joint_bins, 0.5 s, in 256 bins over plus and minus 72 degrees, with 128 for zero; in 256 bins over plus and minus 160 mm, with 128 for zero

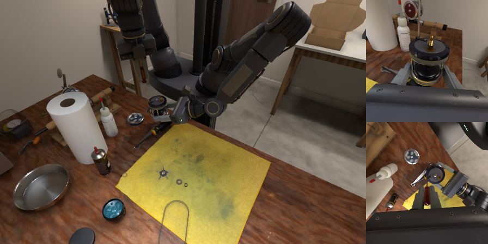R joints -50 38 -16 68 -3 85 -17, 443 65 240, -2 7 -100, -81 59 6, 11. L joints 42 34 27 125 65 41 28, 412 99 72, 30 -89 -34, -95 -32 0, 69. Torso joints 528. Base. Camera 863 514 594, -60 -41 -69, -56 83 0

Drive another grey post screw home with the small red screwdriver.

115 132 105 128 142 128 234 0 128 128 128 128 128 128 128 138 128 128 128 128
